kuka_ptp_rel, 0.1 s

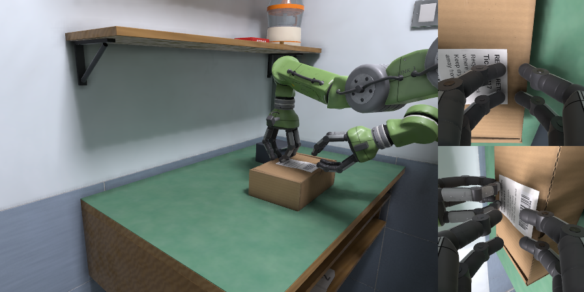R joints -46 -41 29 108 121 57 35, 437 -15 118, 87 15 -47, -46 -9 -88, 18, tips 18 -17 146, 18 17 147, -18 17 146, -18 -17 146. L joints -24 19 41 41 136 125 -18, 563 -11 95, 1 0 -100, 100 4 1, 13, tips 18 16 146, 18 -14 146, -18 -14 146, -18 13 146. Torso joints 701. Base. Camera 97 794 366, 65 -72 -26, -74 -67 1

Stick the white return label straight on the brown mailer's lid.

R: PTP_REL {A1 -0.96, A2 -0.41, A3 -0.15, A4 0.41, A5 -1.00, A6 0.66, A7 0.84}
R: GRIP(17.8)
L: PTP_REL {A1 -0.01, A2 -0.11, A3 0.09, A4 0.07, A5 -0.04, A6 0.06, A7 -0.03}
L: GRIP(0.0)
L: SET_index({index_x 0.0, index_y 1.2, index_z -0.7})
L: SET_ring({ring_x 0.0, ring_y -1.5, ring_z -0.7})
